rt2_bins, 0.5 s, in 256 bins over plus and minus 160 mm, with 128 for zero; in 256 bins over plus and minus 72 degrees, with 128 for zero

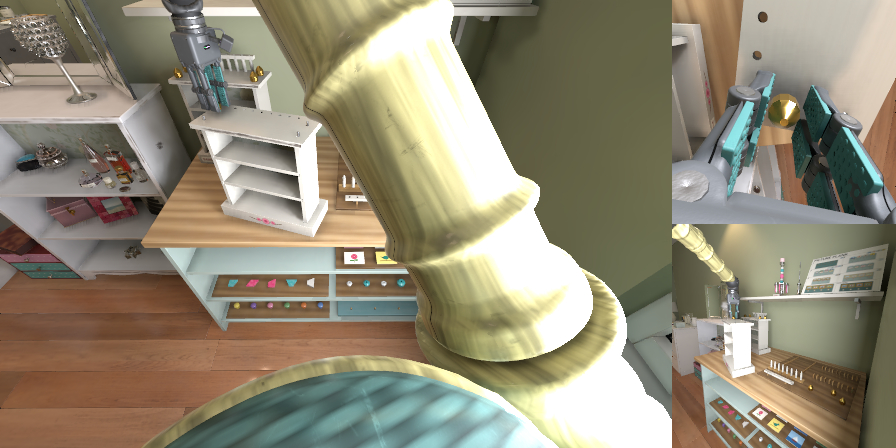R 882 -43 334, 0 0 -100, -68 74 0, 27. Base. Camera 122 -33 614, 63 -29 -73, -42 -91 0

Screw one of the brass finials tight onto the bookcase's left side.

0 128 128 127 128 128 214 179 128 128 128
